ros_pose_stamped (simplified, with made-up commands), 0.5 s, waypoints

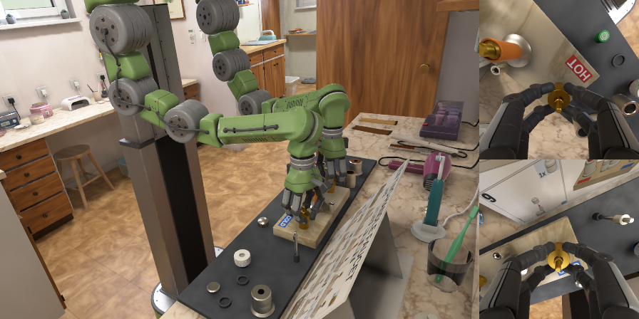R 522 -102 81, 0 0 -100, -39 -92 0, 10, tips 19 -13 145, 18 13 145, -18 11 145, -18 -12 145. L 524 99 81, 0 0 -100, -68 73 0, 13, tips 19 14 145, 18 -15 145, -18 -12 144, -18 11 144. Base. Camera 816 -739 593, -54 72 -43, 82 56 -10
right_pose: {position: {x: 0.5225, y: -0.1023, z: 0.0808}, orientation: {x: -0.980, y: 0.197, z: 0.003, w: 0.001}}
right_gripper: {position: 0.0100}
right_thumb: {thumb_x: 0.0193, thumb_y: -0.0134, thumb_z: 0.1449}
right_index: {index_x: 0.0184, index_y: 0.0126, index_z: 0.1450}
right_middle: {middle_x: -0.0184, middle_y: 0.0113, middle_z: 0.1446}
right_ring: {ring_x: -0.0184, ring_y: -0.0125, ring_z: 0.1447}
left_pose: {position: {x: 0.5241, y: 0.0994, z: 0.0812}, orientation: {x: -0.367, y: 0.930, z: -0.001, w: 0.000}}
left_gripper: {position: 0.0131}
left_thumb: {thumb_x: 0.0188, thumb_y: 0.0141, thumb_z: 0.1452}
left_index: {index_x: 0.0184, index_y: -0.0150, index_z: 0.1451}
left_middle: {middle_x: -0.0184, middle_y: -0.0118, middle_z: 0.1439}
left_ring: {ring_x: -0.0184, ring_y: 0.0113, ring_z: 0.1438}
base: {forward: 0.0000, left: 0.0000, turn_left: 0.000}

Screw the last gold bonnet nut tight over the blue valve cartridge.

right_pose: {position: {x: 0.5232, y: -0.1027, z: 0.0823}, orientation: {x: -0.723, y: 0.691, z: 0.000, w: 0.000}}
right_gripper: {position: 0.0000}
right_thumb: {thumb_x: 0.0189, thumb_y: -0.0071, thumb_z: 0.1422}
right_index: {index_x: 0.0184, index_y: 0.0011, index_z: 0.1402}
right_middle: {middle_x: -0.0184, middle_y: 0.0009, middle_z: 0.1400}
right_ring: {ring_x: -0.0184, ring_y: -0.0012, ring_z: 0.1400}
left_pose: {position: {x: 0.5229, y: 0.1010, z: 0.0812}, orientation: {x: 0.188, y: 0.982, z: -0.002, w: 0.001}}
left_gripper: {position: 0.0000}
left_thumb: {thumb_x: 0.0186, thumb_y: 0.0093, thumb_z: 0.1428}
left_index: {index_x: 0.0184, index_y: -0.0043, index_z: 0.1413}
left_middle: {middle_x: -0.0184, middle_y: -0.0039, middle_z: 0.1410}
left_ring: {ring_x: -0.0184, ring_y: 0.0048, ring_z: 0.1412}
base: {forward: 0.0002, left: 0.0000, turn_left: 0.000}
